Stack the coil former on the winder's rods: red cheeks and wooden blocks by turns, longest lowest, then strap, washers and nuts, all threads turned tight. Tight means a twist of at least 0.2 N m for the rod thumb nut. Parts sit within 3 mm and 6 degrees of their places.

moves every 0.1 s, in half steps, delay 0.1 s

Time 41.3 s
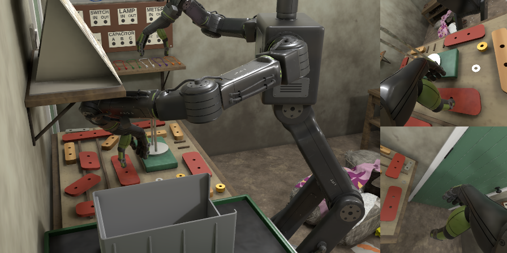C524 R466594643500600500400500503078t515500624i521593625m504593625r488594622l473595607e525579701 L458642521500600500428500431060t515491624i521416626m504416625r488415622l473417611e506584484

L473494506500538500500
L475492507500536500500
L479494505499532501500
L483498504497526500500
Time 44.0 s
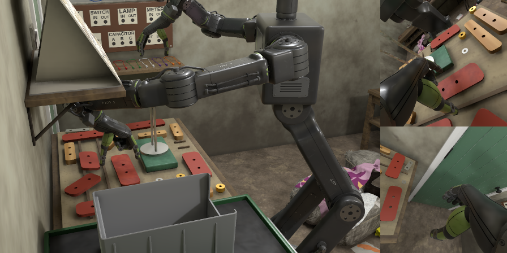C524 R466594643500600500400500503078t515500624i521593625m504593625r488594622l473595607e525579701 L450643523500600500407500464058t515504625i515404626m506456574r490460566l479461560e496584504

Lt500491493i500506495
Li500504493
Lt500497494
Lt500498499i500502500
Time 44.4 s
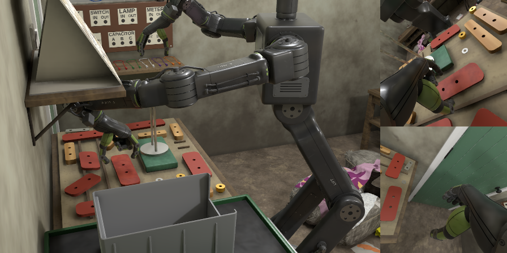C524 R466594643500600500400500503078t515500624i521593625m504593625r488594622l473595607e525579701 L449643523500600500407500464041t515492619i515414619m506456574r490460566l479461560e496584504

Lt498499498i500500499
Lt498500498
Lt500500498
hold
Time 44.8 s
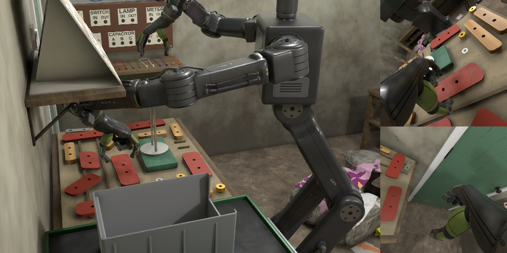C524 R466594643500600500400500503078t515500624i521593625m504593625r488594622l473595607e525579701 L449643523500600500407500464039t514491616i516416616m506456574r490460566l479461560e496584504

L507500501
L511504502
L516506503
L516504503
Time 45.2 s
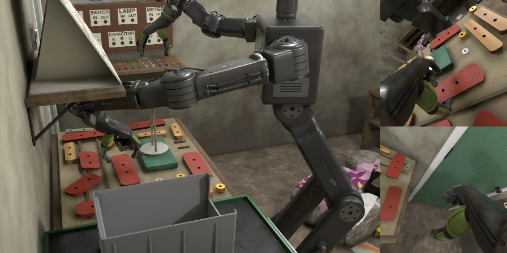C524 R466594643500600500400500503078t515500624i521593625m504593625r488594622l473595607e525579701 L451644523500600500407500464039t515491616i516416616m506456574r490460566l479461560e497584502

L511502502
L507502501
L506500503
hold
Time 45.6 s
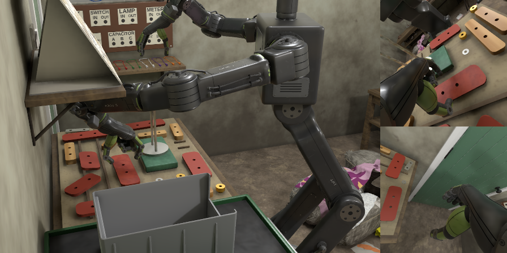C524 R466594643500600500400500503078t515500624i521593625m504593625r488594622l473595607e525579701 L452645524500600500407500464039t515491616i516416616m506456574r490460566l479461560e498585500

hold
hold
L503510503
L500524506500502500500
L500532506
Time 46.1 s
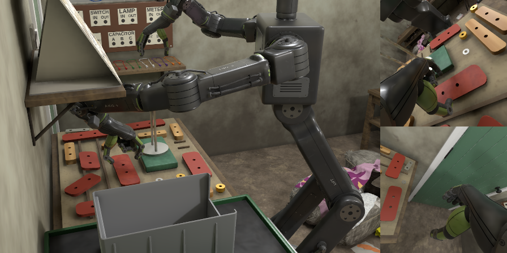C524 R466594643500600500400500503078t515500624i521593625m504593625r488594622l473595607e525579701 L452647524500600500407500464039t515491616i516416616m506456574r490460566l479461560e498586502

L501532501
L503528500e497508516
L504522498e498504514
L504510498
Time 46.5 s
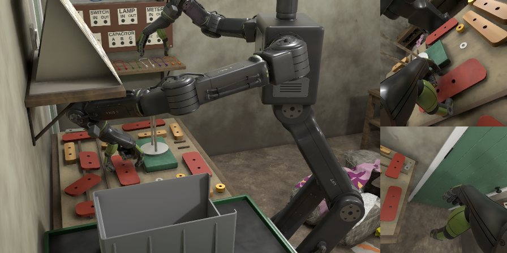C524 R466594643500600500400500503078t515500624i521593625m504593625r488594622l473595607e525579701 L452653525500600500406500465038t515490615i516416616m506456574r490460566l479461560e497588504

L506510500500500500500
Li499499500
hold
Lt501498497i500504493
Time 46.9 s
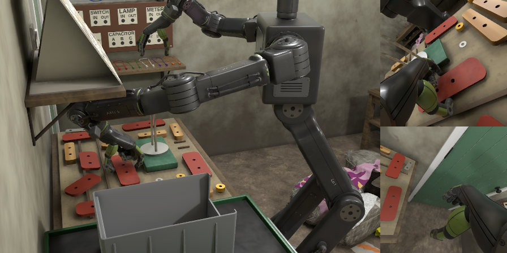C524 R466594643500600500400500503078t515500624i521593625m504593625r488594622l473595607e525579701 L452653525499600500406499465038t515490615i515416616m506456574r490460566l479461560e497588504

Lt502488492i501511492
R501498499 L506510500t502488492i502511493
L507506498t500497501i500502502
L507504498i500504503m500500498r500500499l500500499
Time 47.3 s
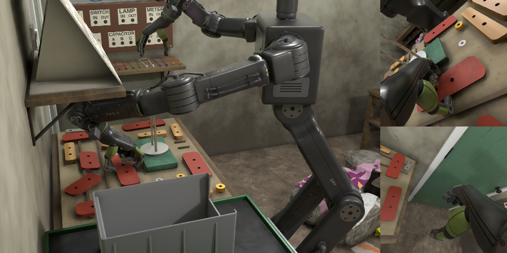C524 R465594643500600500400500503078t515500624i521593625m504593625r488594622l473595607e525579701 L451654525500600500406500465031t517484610i516420609m506456574r490460566l479461560e497589505

Lt498500503r500500498l500500498
Lt499498502i501505501m500500498
Lt499496501i501505500m500500498r500499498l500499498
Lt499494501i501505500
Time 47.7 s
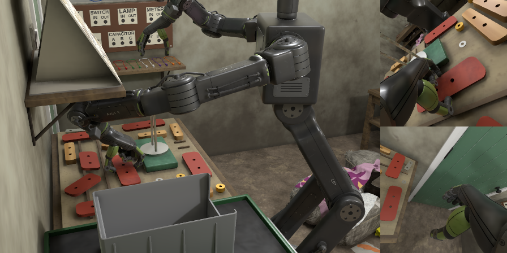C524 R466593643500600500400500503078t515500624i521593625m504593625r488594622l473595607e525579701 L452654525500600500406500465033t516487612i515421612m506456572r490460564l479461558e497588505

Li501506500m500500498r500499498
Lt499493500i501507499l500500499
hold
Lt499492500i501509499m500500499
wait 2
L504504498
L504498498
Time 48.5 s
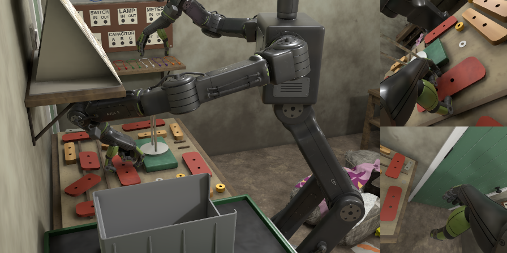C524 R466594643500600500400500503078t515500624i521593625m504593625r488594622l473595607e525579701 L452654525500600500407500465032t515486613i515421612m506456569r490459562l478460556e497588504

L504490498
L504484498
L503480500t500497500i501502500
L503478500i501504499
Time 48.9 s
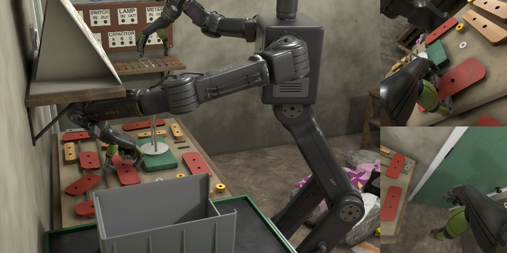C524 R465594643500600500400500503078t515500624i521593625m504593625r488594622l473595607e525579701 L452652525500600500406500465031t515486614i515422613m506456569r490459562l478460556e497587503

Lt501495499i501505498
L504492498t500494498i500506497
Lt500495498
L503498500t500496498i500502499
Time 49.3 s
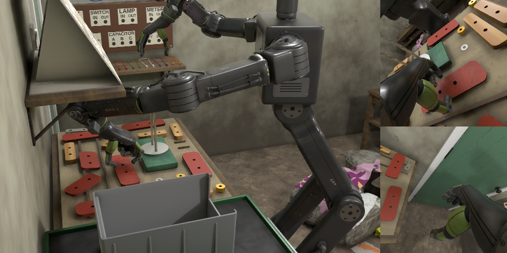C524 R466594643500600500400500503078t515500624i521593625m504593625r488594622l473595607e525579701 L452650525500600500406500465024t515481612i516427610m506456569r490459562l478460556e497586502

Lt502498494i501501497m500500505r500501504l501501503
Lt501498498i502510494m500500504r500501503l501501502
Lt501487497i504519490m500500501r499500500l501500500
L503496500t500500498i499498500m500500502r500500502l500500501
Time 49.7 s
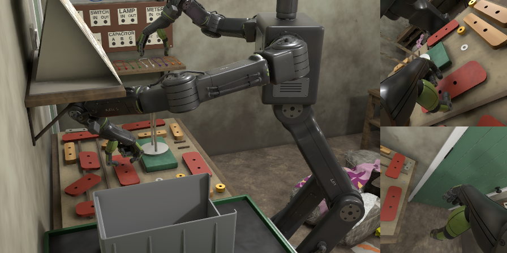C524 R466594643500600500400500503078t515500624i521593625m504593625r488594622l473595607e525579701 L452650525500600500406500465013t516475609i518437604m506456573r490460564l479461558e497587502

L506482500500498500500r500500502
L506480500t500507499m500500502
L504488498
Li500499501
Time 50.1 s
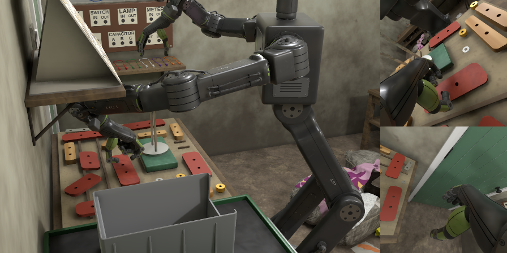C524 R466594643500600500400500503078t515500624i521593625m504593625r488594622l473595607e525579701 L452647525500600500407500464019t516477606i517429607m506457574r490460566l479461559e498585501

L503498500t499505500i499494500
Lt498513509i498487509
Li499489508
Li499493507
Lt499503502
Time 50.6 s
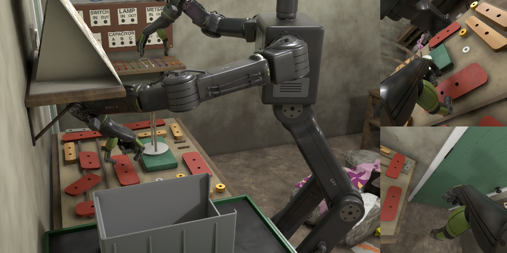C524 R466594643500600500400500503078t515500624i521593625m504593625r488594622l473595607e525579701 L452647525500600500407500464037t515489615i515416615m506457574r490460566l479461559e498585501

hold
Lt501500500
Lt501500500
hold
